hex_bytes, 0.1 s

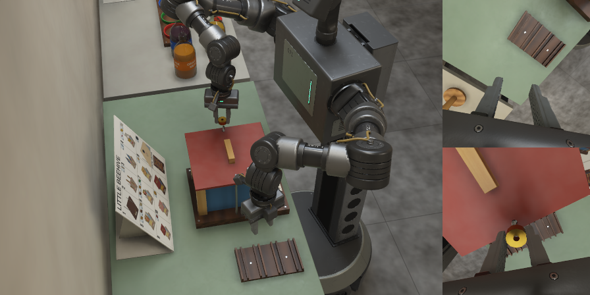R -37 1353 1389, 0 100 0, -100 0 9, 28. L 74 1296 908, 0 100 0, 84 0 54, 41. Base. Camera 2382, -2 73 68, 100 3 0

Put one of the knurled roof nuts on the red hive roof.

800800800800800800FFF800800800800800800A1B800800800
